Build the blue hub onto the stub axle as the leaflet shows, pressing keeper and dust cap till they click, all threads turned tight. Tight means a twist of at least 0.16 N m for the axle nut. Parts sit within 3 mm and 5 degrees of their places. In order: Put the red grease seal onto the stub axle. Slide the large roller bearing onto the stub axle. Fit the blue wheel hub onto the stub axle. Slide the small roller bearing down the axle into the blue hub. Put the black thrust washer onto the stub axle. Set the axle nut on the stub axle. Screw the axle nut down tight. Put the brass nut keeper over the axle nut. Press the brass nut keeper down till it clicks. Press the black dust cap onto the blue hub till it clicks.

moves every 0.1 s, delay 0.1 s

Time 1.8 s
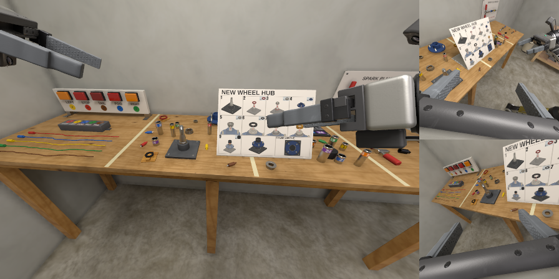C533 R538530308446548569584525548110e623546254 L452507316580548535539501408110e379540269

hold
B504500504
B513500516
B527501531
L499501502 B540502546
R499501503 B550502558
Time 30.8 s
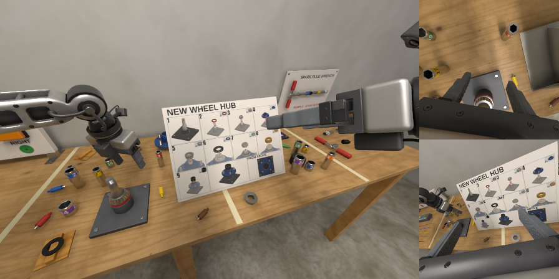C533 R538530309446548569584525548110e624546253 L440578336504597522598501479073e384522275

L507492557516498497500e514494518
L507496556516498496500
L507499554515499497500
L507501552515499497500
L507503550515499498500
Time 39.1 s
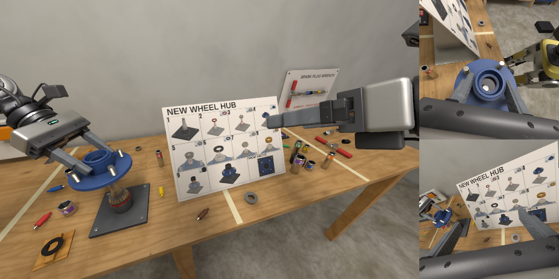C533 R538530308446548569584525548110e624546253 L437558313570571490486499401058e374536253

hold
L500497499501500499500
L501500498
L501505497501500499500
L500512498
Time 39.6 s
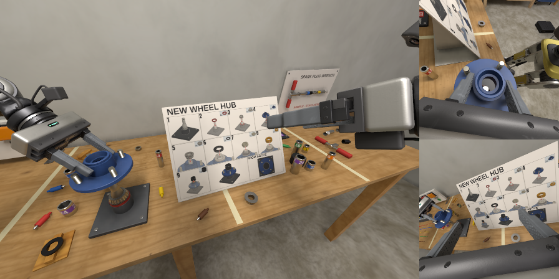C533 R538530308446548569584525548110e624546253 L438559312571570490486500401058e374536252

L499515499
L499515500
L500513499
L500512499
L500511499
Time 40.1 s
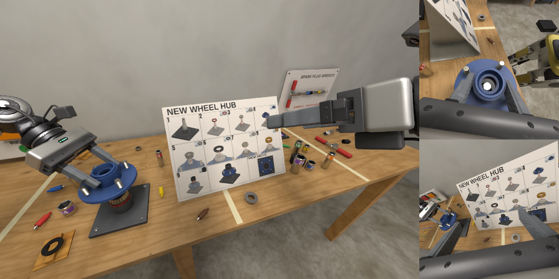C533 R538530308446548569584525548110e624546253 L438569312571570490486500401058e374537250

L499510500
L499509500
L499508500
L499507499
L500507499
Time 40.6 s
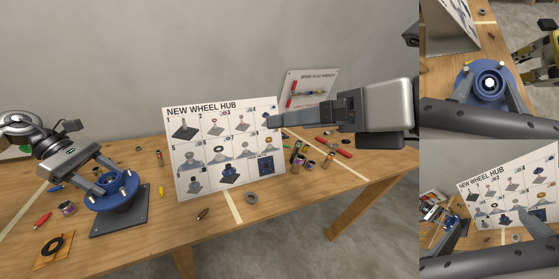C533 R538530308446548569584525548110e624546253 L438576312571570491486500401058e374537250

L500507499
L500507500
L499504500
hold
hold
